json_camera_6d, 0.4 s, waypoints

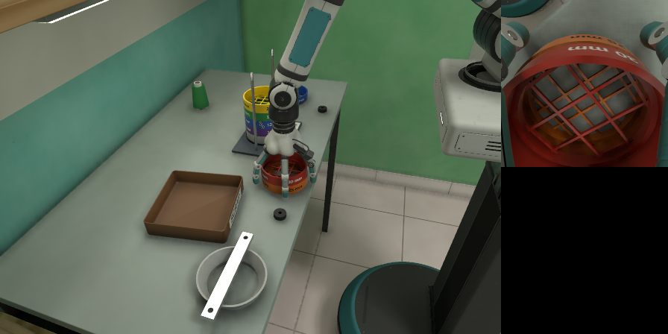R 95 17 1015, 6 79 61, -94 -16 31, 148, tips 0 -83 147, 79 -26 147, 48 66 147, -48 66 147, -78 -26 147. Camera 671, -6 -79 -61
{"arm": {"position": [0.095, 0.017, 1.015], "rotation": [-0.342, 0.593, -0.729, -0.937, -0.163, 0.308], "gripper": 0.148, "thumb": [0.000, -0.083, 0.147], "index": [0.079, -0.026, 0.147], "middle": [0.048, 0.066, 0.147], "ring": [-0.048, 0.066, 0.147], "little": [-0.078, -0.026, 0.147]}}

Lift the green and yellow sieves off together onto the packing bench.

{"arm": {"position": [0.096, -0.007, 0.997], "rotation": [-0.342, 0.597, -0.726, -0.938, -0.168, 0.304], "gripper": 0.157, "thumb": [0.000, -0.087, 0.147], "index": [0.082, -0.027, 0.147], "middle": [0.050, 0.069, 0.147], "ring": [-0.051, 0.070, 0.147], "little": [-0.082, -0.027, 0.147]}}
